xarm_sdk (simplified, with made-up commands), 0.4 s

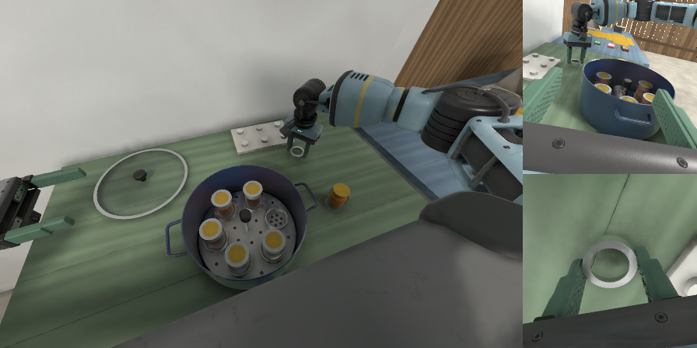R 591 -311 33, 0 1 -100, 82 58 1, 51. L 464 231 223, 1 -100 0, -100 -1 -1, 95. Base. Camera 186 -26 504, 58 -21 -78, -34 -94 0
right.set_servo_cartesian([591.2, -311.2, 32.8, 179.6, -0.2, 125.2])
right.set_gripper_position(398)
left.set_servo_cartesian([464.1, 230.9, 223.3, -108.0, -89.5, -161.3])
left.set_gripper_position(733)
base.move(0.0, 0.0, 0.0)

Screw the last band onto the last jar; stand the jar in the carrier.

right.set_servo_cartesian([511.1, -317.9, 84.3, 179.8, -0.2, 157.1])
right.set_gripper_position(306)
left.set_servo_cartesian([463.7, 230.9, 223.4, -108.5, -89.5, -160.8])
